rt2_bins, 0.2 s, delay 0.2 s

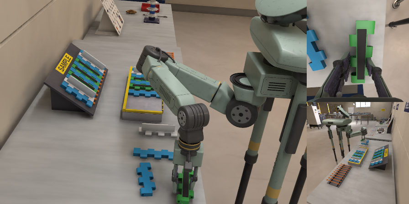R 436 250 34, 0 0 -100, -100 8 0, 37. Base. Camera 572 1105 769, -2 -88 -47, -100 -1 7

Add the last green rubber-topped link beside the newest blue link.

0 136 100 133 127 127 108 198 128 128 128
